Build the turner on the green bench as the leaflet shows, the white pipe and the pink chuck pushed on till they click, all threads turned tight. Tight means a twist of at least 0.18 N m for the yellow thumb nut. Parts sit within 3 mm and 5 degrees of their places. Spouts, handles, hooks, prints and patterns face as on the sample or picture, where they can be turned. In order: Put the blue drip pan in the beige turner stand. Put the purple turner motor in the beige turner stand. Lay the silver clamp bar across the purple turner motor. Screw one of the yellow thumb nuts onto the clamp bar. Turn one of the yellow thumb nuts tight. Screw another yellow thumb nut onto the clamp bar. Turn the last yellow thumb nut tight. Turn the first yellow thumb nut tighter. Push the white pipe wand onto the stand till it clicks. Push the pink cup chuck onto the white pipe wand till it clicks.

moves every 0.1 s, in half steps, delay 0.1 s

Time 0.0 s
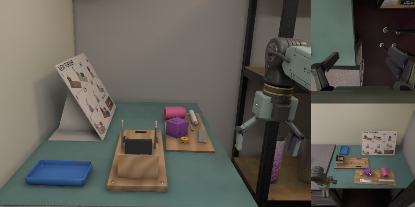C516 R568577415495600505600505503120e589537327

hold
R500494500
R500484500e500484500
R500474500e500472500
R500476500e500472500
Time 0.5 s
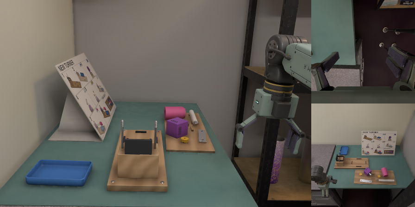C516 R568574415495600505600505503120e589536327

R500490500
hold
hold
hold
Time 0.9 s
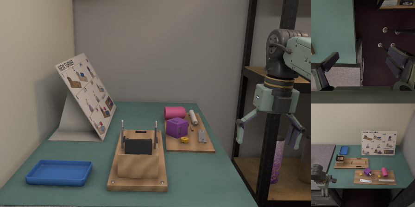C516 R568572416495600505600505503120e589532327

B501500500
B510499500
B525499500
B540498500
B547498500
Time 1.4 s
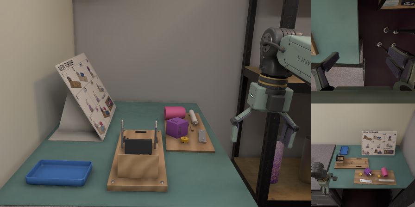C516 R562572416495600505600505503120e585532327

B544498500
B532498500
B515499500
hold
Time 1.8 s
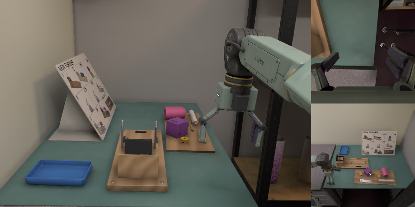C516 R544572418496600505600504503120e567532329

hold
hold
hold
hold
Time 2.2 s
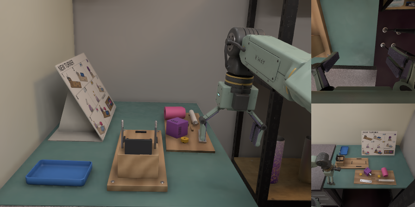C516 R545572418495600505600504503120e567532329

hold
R500486500500496503500
R496468501501488504500
R486440500503478509500
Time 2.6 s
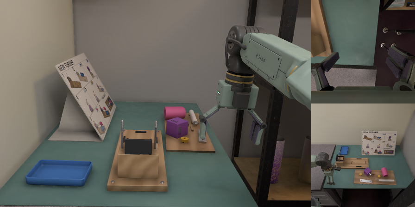C516 R545570418494600505600506505120e567532329

R467420498503468514500
R434420498505462517500
R400436497508458517500e487480521
R377468497511454517497e467500521
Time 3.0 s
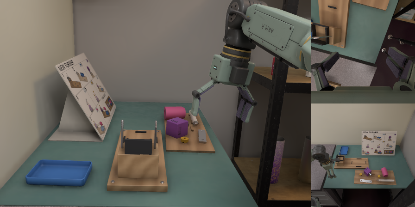C516 R535555418483598505595515529120e571523332

R364496498511452517500e447522521
R363510497511454514500e449522522
R363514497513456513500e453518523
R364516496511456511500e445530526
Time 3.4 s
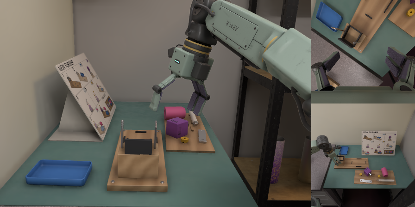C516 R506553417472596505578520560117e562525337

R366518497514456509500e440530533
R367524498513456504500e449520539
R369532497513456504500
R373548498513456502500
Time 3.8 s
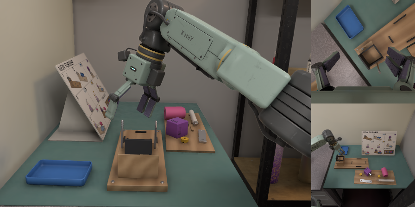C516 R478557416467594504553515583117e550530344

R380564497513456499500
R394580497511456497500
R405592497511458494500
R422592498509462494500
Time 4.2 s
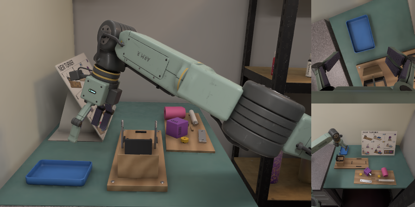C516 R454571415469595502523506597117e539535354

R436582498507466496500
R458560499506476497500
R473538501503486500500
R487522501501494501500
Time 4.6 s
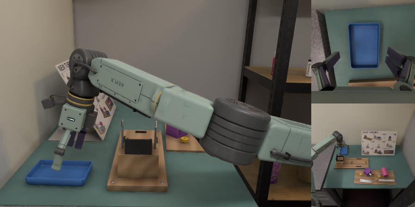C516 R442586414473596500502500600117e532543362

R493512501500496500500
R497506500500498500500
hold
hold
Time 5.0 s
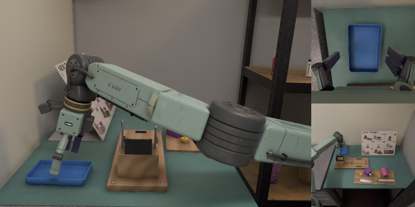C516 R441588414473596500500500600117e530545363

hold
R497514503
R494528506500502500500
R491532506
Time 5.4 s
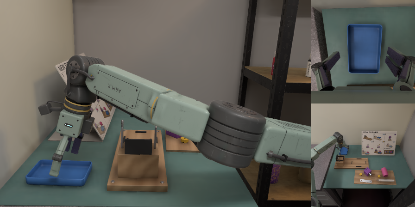C516 R440590414472596500500500600117e530545363

R493524504
R496512501
hold
hold
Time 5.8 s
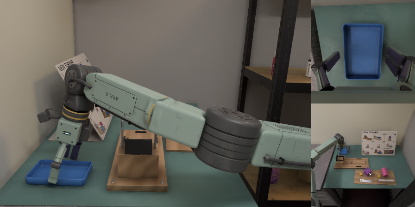C516 R439594415472596500500500600117e529548364

R500500500500500500475
hold
hold
hold
hold
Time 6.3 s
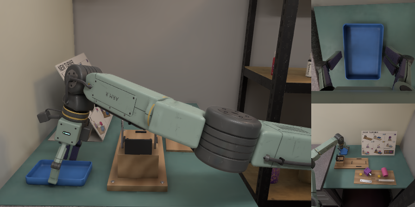C516 R439594415472596500500500600105e529548364

hold
hold
hold
R500488500
R501472504500504500500
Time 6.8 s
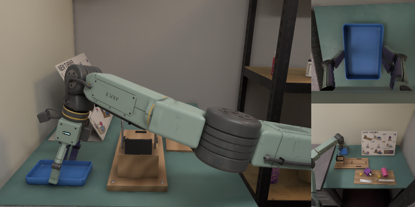C516 R439594415472596500500500600096e529548364

R505456523499520496500
R514450545497538494500
R540460570496556493500
R570478583496568493500
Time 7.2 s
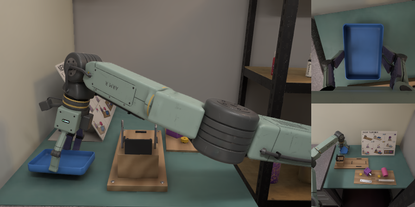C516 R440586420475597503515501599096e529545367

R588490587499574493500
R592494586501576493500
R595496586503578494500
R597498587503578497500
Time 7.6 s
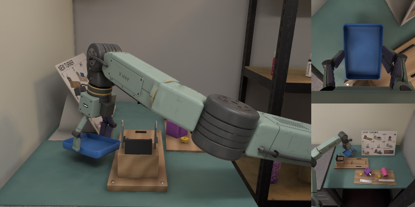C516 R457583438483598512563501578096e529544367

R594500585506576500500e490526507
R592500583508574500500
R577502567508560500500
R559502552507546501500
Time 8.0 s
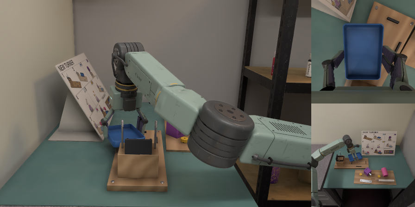C516 R475582454492597521592499538096e527548369

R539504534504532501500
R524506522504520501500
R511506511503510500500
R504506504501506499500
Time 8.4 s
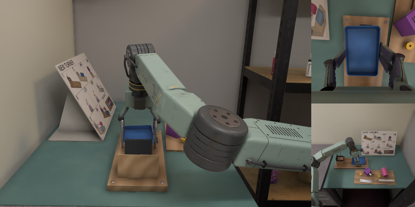C516 R486583465498596527600500507092e526551371

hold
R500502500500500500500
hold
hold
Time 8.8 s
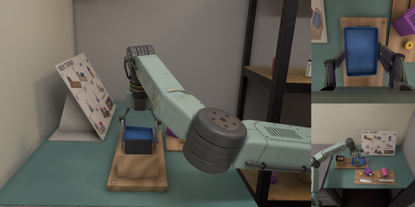C516 R487584465499596528600500504092e525552371

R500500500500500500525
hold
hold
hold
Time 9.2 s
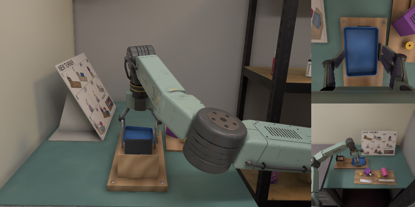C516 R487584465499596528600500504098e526552371

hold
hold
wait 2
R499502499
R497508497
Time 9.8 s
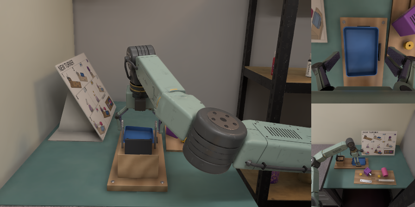C516 R487584465499596528600500504117e526552371

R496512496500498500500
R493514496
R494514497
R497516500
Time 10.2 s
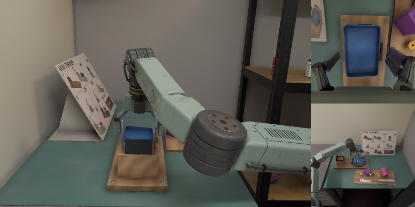C516 R486586464499596528600500505117e526553370

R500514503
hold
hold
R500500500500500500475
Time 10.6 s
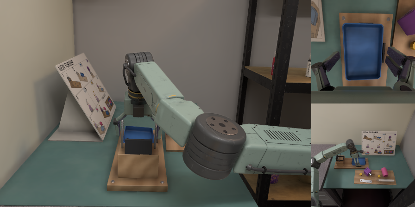C516 R485589465499596528600500505117e525554370

hold
hold
hold
hold
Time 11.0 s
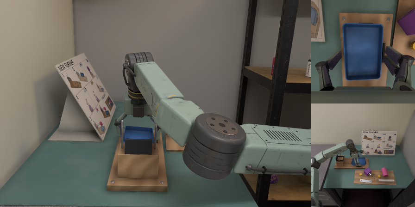C516 R485589465499596528600500505106e525554370

hold
hold
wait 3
R503496500
R504490501500502500500
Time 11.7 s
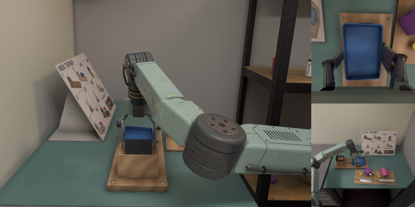C516 R485589465499596528600500505096e525554370

R507486501
R508488500
hold
hold
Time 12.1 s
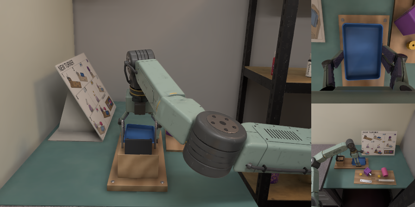C516 R487587465499596528600500504096e526553370

hold
R499504501500502494500
R499512501502502487500
R499516501
